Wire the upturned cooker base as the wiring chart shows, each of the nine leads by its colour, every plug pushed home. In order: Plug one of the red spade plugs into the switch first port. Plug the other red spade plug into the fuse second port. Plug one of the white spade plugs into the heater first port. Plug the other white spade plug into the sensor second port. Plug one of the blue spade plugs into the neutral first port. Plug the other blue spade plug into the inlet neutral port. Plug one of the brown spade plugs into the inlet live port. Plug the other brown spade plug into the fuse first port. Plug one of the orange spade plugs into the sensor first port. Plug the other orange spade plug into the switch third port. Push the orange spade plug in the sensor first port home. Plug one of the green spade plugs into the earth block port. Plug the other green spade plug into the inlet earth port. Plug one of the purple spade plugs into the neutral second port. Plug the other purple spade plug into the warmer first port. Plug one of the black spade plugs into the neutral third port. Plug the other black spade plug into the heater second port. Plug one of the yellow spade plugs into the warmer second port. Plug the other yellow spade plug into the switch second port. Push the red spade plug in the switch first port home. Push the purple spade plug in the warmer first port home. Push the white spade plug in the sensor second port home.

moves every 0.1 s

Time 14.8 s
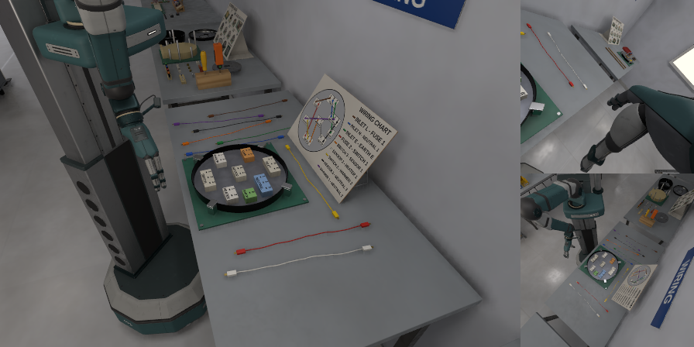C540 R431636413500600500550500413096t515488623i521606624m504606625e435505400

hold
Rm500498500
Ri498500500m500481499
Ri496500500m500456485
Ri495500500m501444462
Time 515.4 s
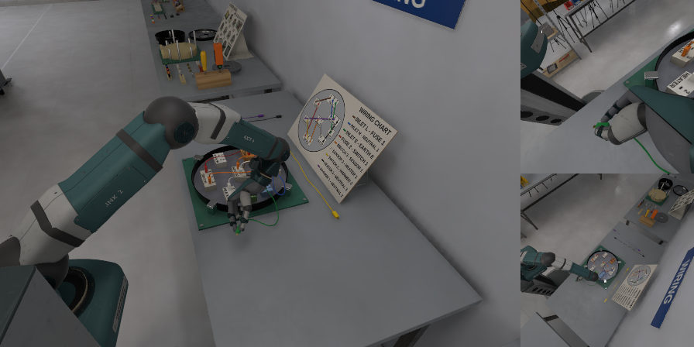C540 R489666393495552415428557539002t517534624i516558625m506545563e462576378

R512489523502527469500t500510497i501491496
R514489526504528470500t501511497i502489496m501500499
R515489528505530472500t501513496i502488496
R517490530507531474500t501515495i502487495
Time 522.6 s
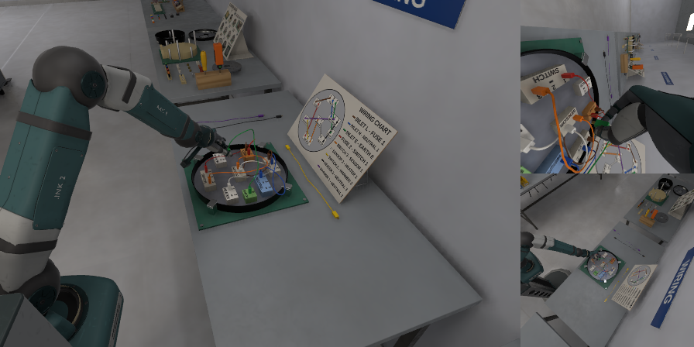C540 R476654460564574521468501595002t517534624i516558625m507545564e429550367

R499499500 B441499523
B441499523
B447499522
B457499518
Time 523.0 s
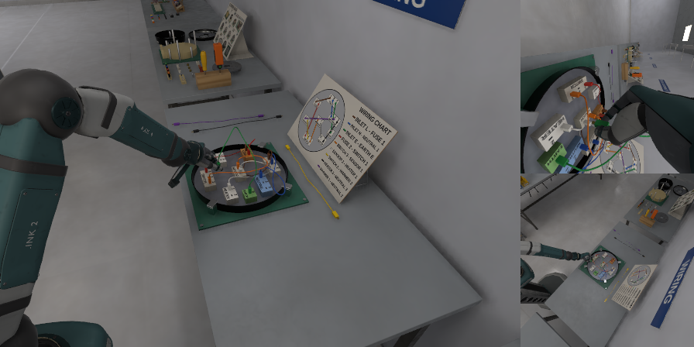C540 R470654441562574525462501592002t517534624i516558625m507545564e429550345

R501501501 B471500511
B486500503
B497500490
B501500474
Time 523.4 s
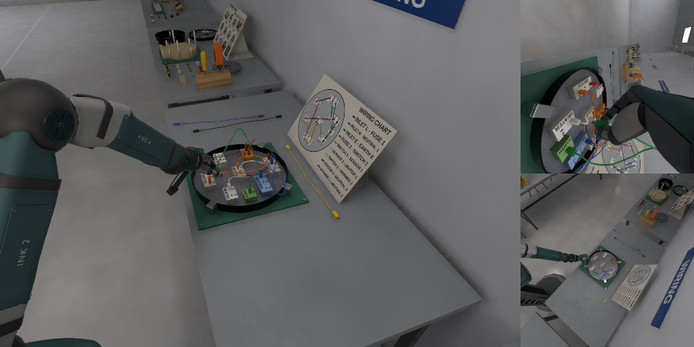C540 R472654436563574525462501593002t517534624i516558625m507545564e431550338

R501500500 B501500455
B500500441
R501500499 B500500435
B500500438
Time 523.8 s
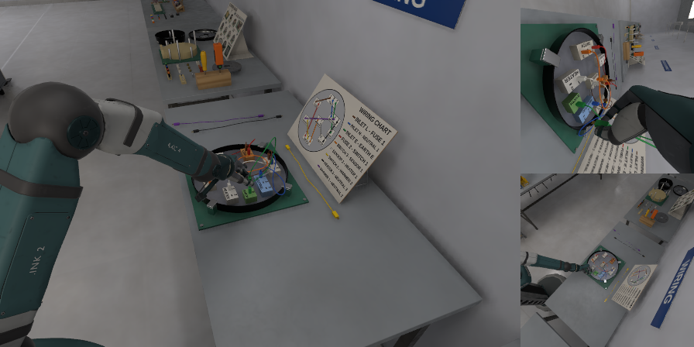C540 R499654424566574514478501598002t517534624i516558625m507545564e441550335

B501500449
B500500465
B500500483
R499499500
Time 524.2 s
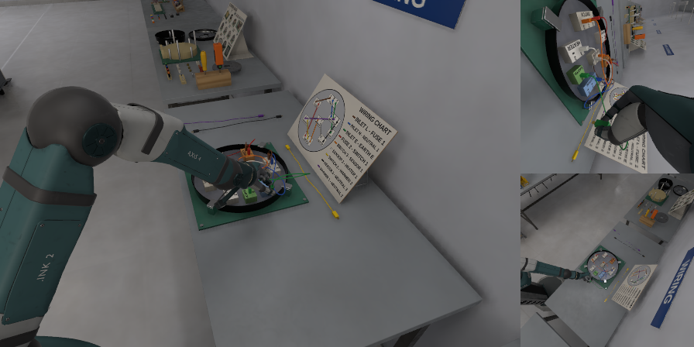C540 R512654416567574508487501599002t517534624i516558625m507545564e448550332

R499499500
hold
R500500500
hold
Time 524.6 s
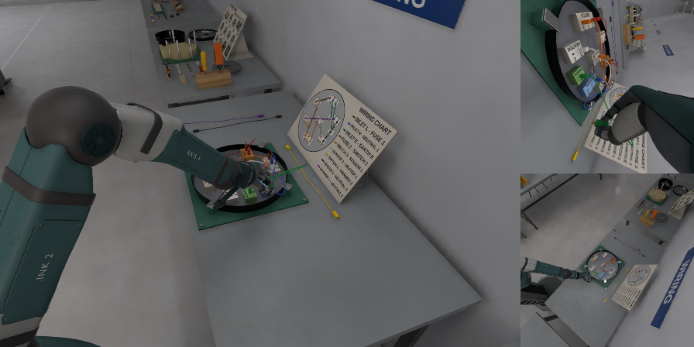C540 R511654417567574509486501599002t517534624i516558625m507545564e447550332

hold
hold
hold
hold
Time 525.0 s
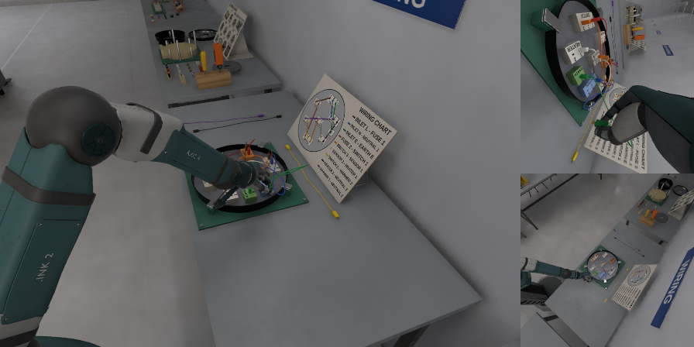C540 R511654417567574509486501599002t517534624i516558625m507545564e447550332

hold
hold
hold
hold
hold
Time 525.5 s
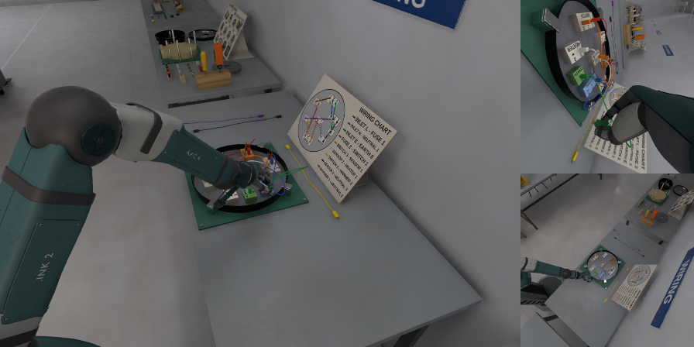C540 R511654417567574509486501599002t517534624i516558625m507545564e447550332

R502501512500499500500i501492498
R504502526500498499500t500508498i501491497m500500499
R506505542501496498500
R507505554501495498500
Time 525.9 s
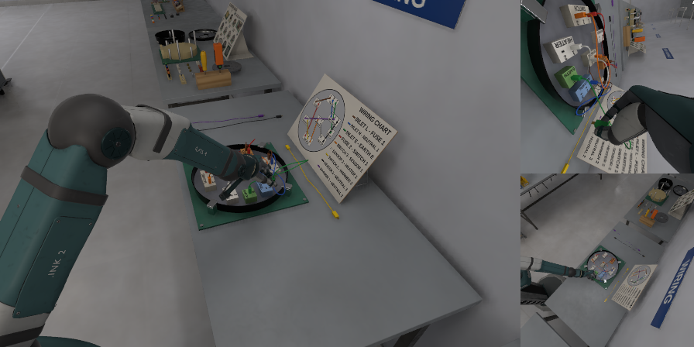C540 R513655429568573511483501598002t517534624i516557625m507545563e449555337

R506505561502495498500t501511497i502490496
R504506563502495498500t501513496i502488495
R502507562502495497500t501515496i502487495
R500508559502495497500t501517495i502485494
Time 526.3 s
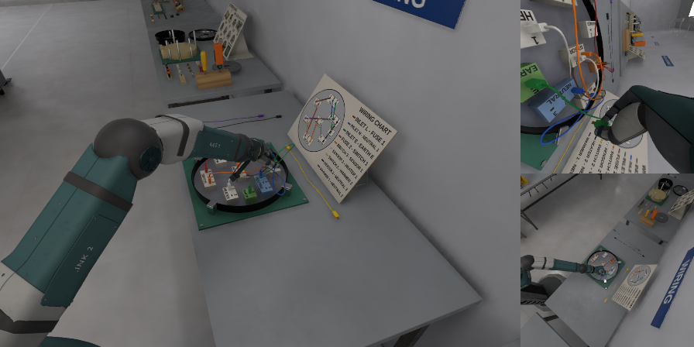C540 R516657455569571517476500597002t517534625i516557625m507545563e452571350

R498516544502496498500t502519494i503484493
R497525528i503482492
R498529514501498499500
R499529507t501519493
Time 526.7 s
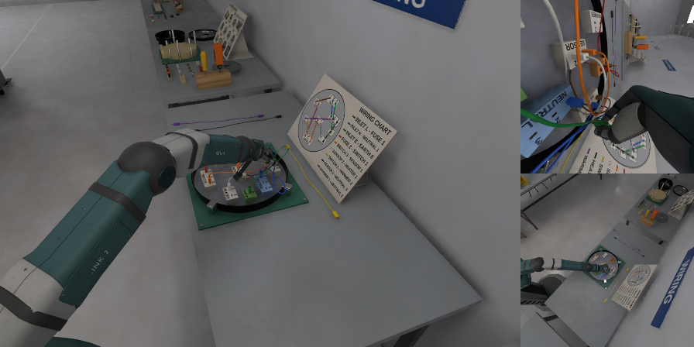C540 R516667465569570520473499596001t517534625i516556625m507545563e453587357

R500521509t501516494i503485494
R500511513t499512496i502491497m500501499
R500504514t499510497i501493498
R500501511500499500500
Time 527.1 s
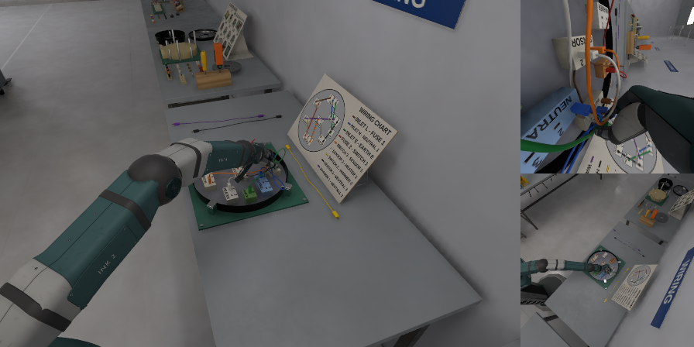C540 R516672470569570521472499596002t516534625i516558625m507546562e454596360

R500500507
hold
hold
hold
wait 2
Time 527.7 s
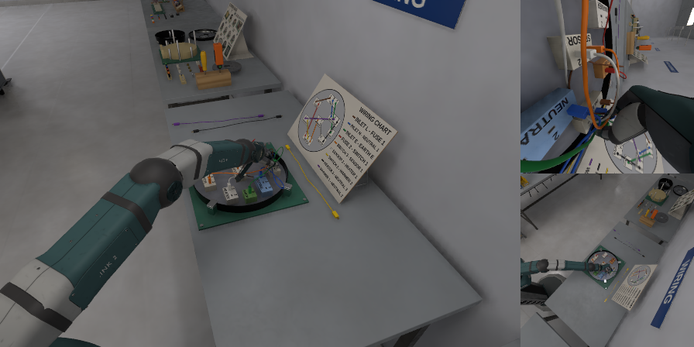C540 R516672471569569521472499596002t516535624i516558625m507546562e454599360

R500502500
R499504500501500500500
R499506500
R500507500
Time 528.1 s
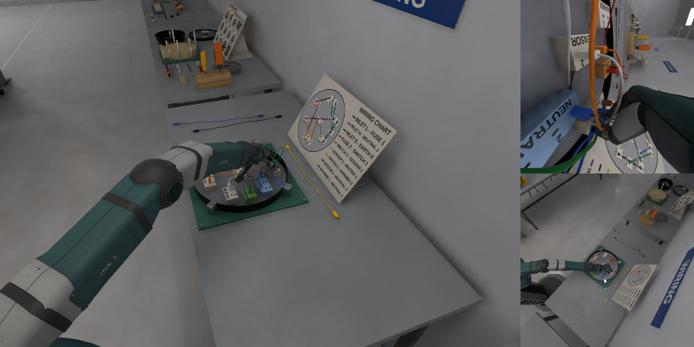C540 R516673471569569522472498596002t516535624i516558625m507546562e454599361

R500506500
Rt500511497i501491497
Rt501513496i502489496
Rt501515495i502487495
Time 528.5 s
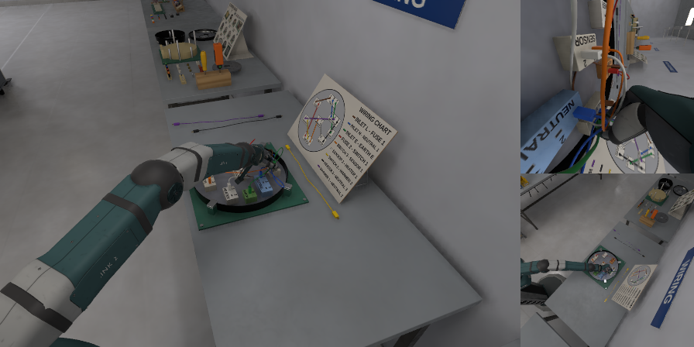C540 R516674471569569522472498596002t515535624i516557625m507546562e454600361

Rt502517494i503485494
Rt502519493i503484493
Rt502520493i503482493
hold
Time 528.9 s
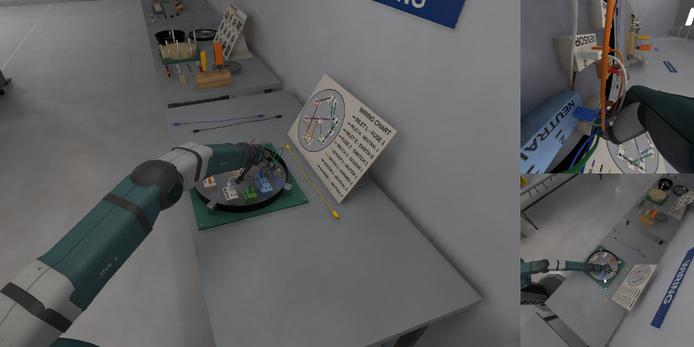C540 R516674471569569522472498596001t515535624i516557625m507546562e454600361

Rt503522492i504481492
R501502500501501501500t503522491i504480491
R501503499502502502500t503523491i503479491
R502505498504503502500
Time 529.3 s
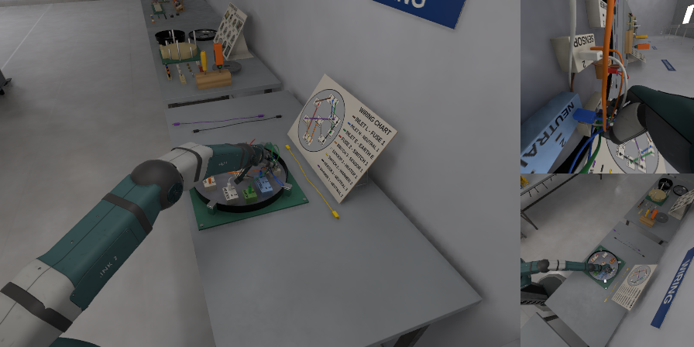C540 R515675471568570522473495596000t510538623i520557625m507546562e454600361

R502505497505503503500
R502505498506503503500
R501507499505503503500
R501508499504503503500
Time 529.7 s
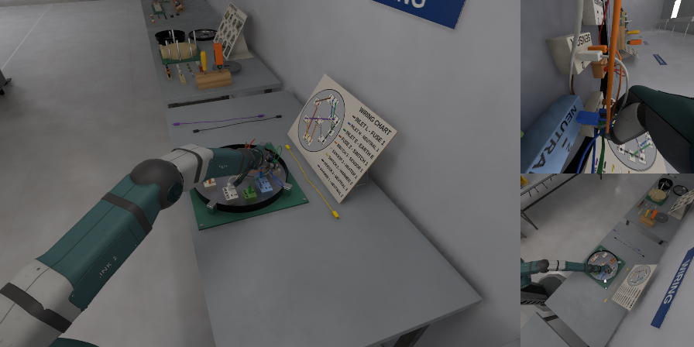C540 R516675471567570525478487597000t508538623i516558625m507546562e454599360

R502510499503502502500
R502510499502502502500
hold
hold
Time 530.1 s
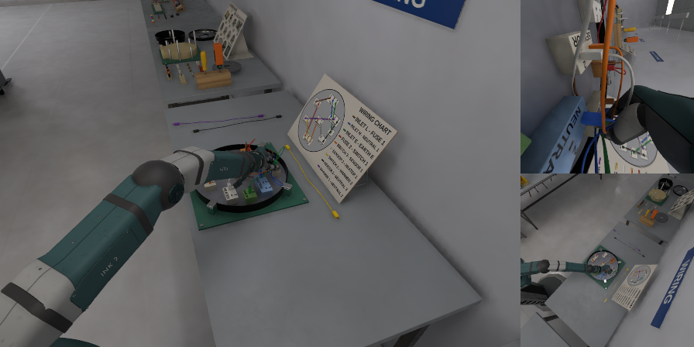C540 R516677471566571526480483597000t507538623i516557625m507546562e454600360

hold
hold
hold
hold
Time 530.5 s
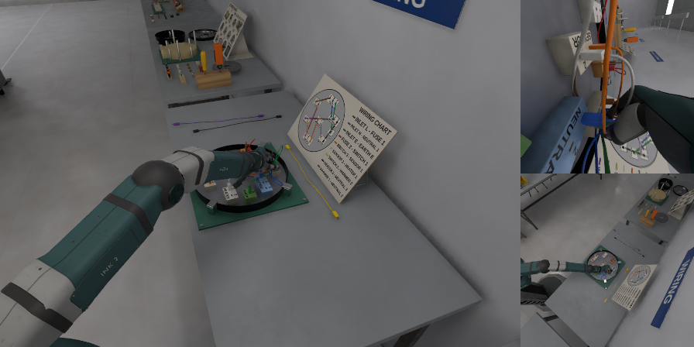C540 R516677471566571526480483597000t506538623i517557625m507546562e454600360

hold
R501503499
R500502500
R499502501500500500500
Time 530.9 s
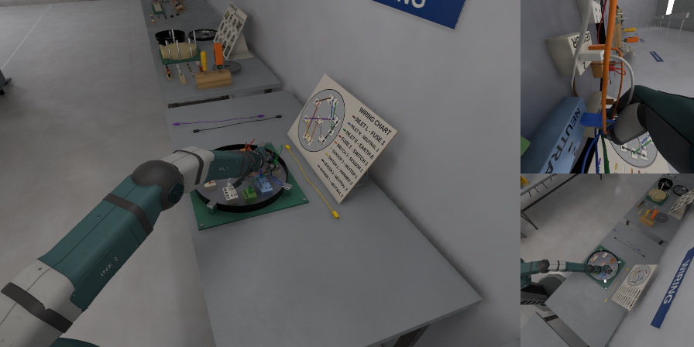C540 R516677471566571526480483597000t506538623i517557625m507546562e454600360

R498501502
hold
hold
hold
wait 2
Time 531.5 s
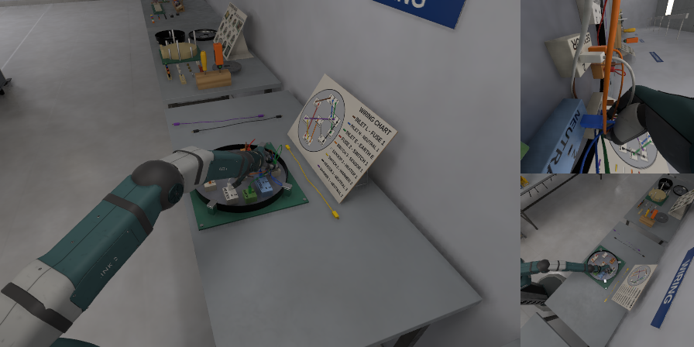C540 R515677471566571526480483596000t506538623i517556625m507546562e454600361

R500500501
R500499502
hold
R500500502
R500501502500500500500
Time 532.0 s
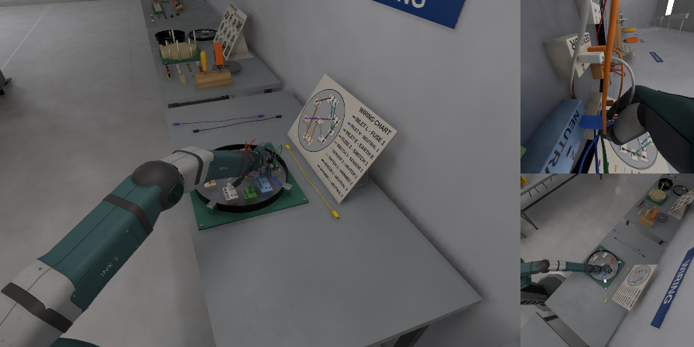C540 R515676471566571526480483596000t506537623i517555625m507546562e454600361

R500502501
R500504501
hold
R500504501
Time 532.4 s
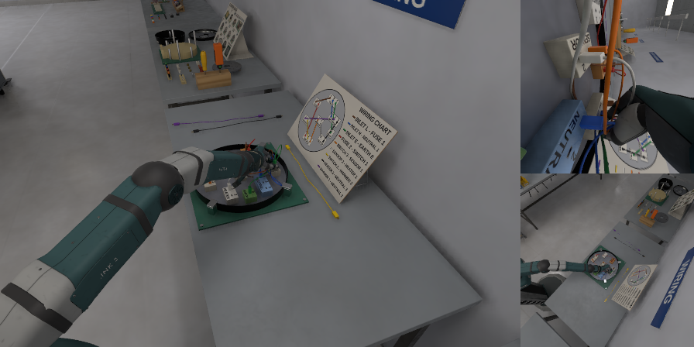C540 R515677472566571526480483596000t506537623i517555625m507546562e454601361

hold
hold
hold
hold
R500500501
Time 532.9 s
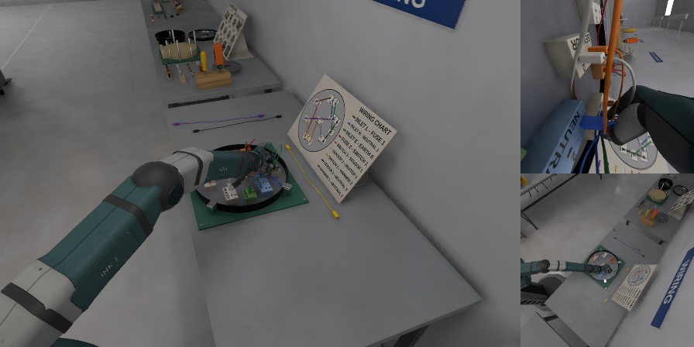C540 R515677472566571526480483596000t506537623i517555625m507546562e454601361

R500495501
R500489501
R500482500
R500476500
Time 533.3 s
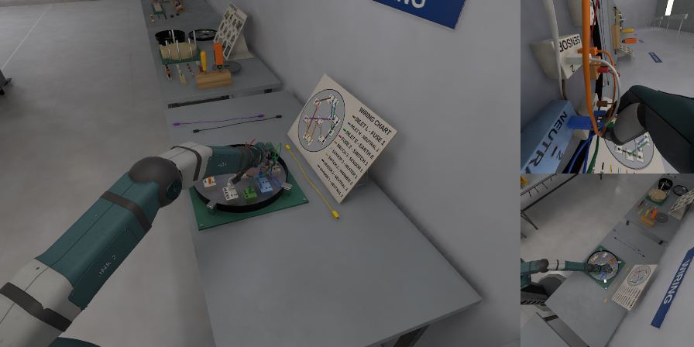C540 R515672472566571526480483596000t506537623i517556625m507546562e454598360

R500473500t510519494i502483493
R500471500t510513497i501489496
R500472500t509510498i501491497
R500478500
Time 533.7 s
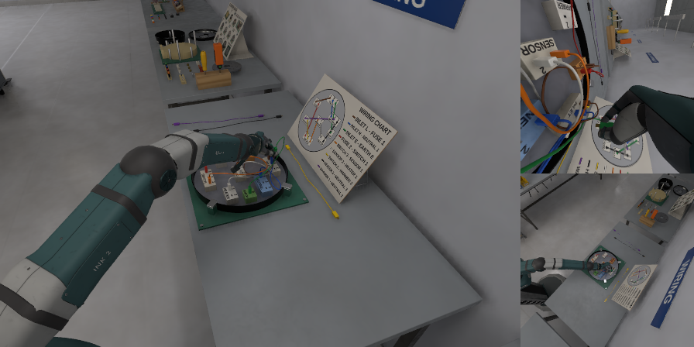C540 R515660472566571526480483596001t510535624i516557625m507546562e453590359

R501484500
R501492500
hold
R500500500
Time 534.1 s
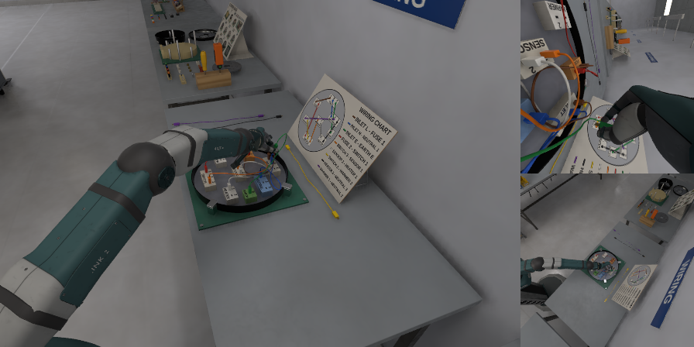C540 R515658472565571526480483596002t511535624i516557625m507546562e453588358

hold
hold
R503499495502503504500t504511497i501491497
R508499489505508510500t504510497i501492497
R513497481509513516500t504510498i501493498
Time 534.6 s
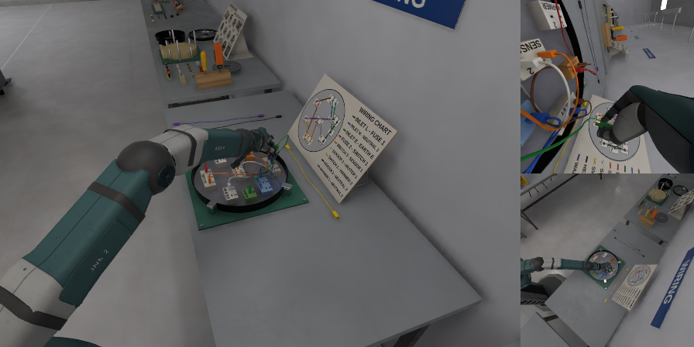C540 R516657470562574525486479597002t512535624i516557626m507546562e453586357

R516497476512517520500t503509498m500499501
R517497474514518522500t503508498
R517498474515519523500m500499502
R517498474515519523500t502507498
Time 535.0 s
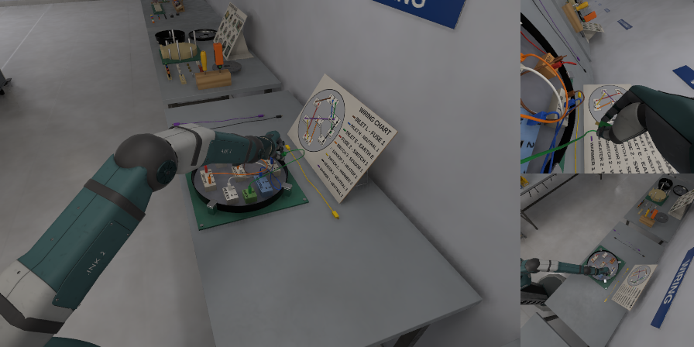C540 R522657460544585527518461590002t513535625i516558626m507545563e456579352

R517498474515519523500m500500502
R516499474516518522500t501507498
R517500474516518522500
R517501474516518522500
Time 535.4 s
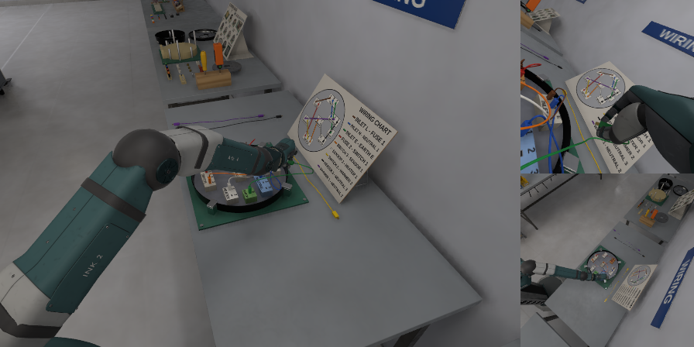C540 R527657450525589538554455571002t512535625i516558626m507545565e459574347

R517501474517518521500
R516506474518518521500
R517511473518518521500m500500501
R517517473518518521500
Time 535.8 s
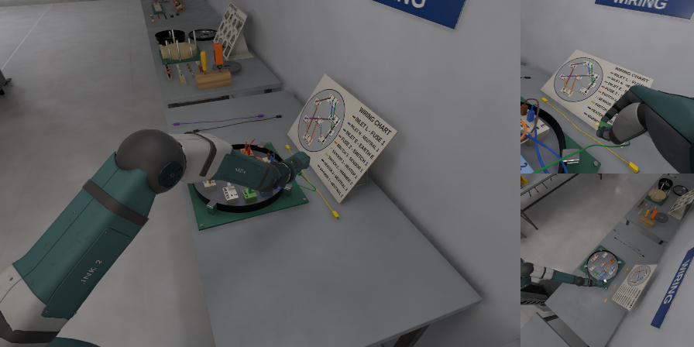C540 R533658440510582556582461542002t512535625i516558626m507545565e463572343

R517521472519518520500
R517524472519518520500
R516525471519517520500t501508498
R516525471519517519500t501507498
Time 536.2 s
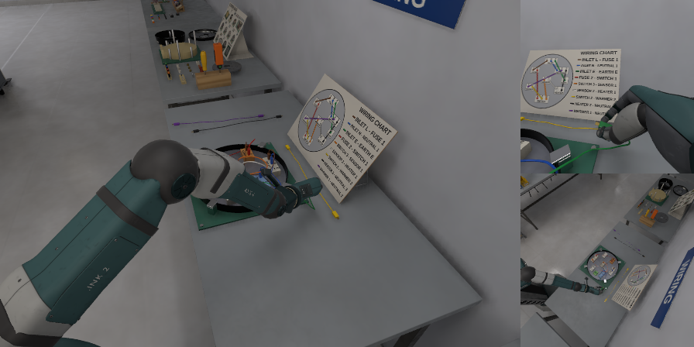C540 R540667429505567575597480511002t512535625i516558626m507545566e468576341

R515525472519516517500
R512526479514512513500
R507527487508507508500
R504527494504503503500
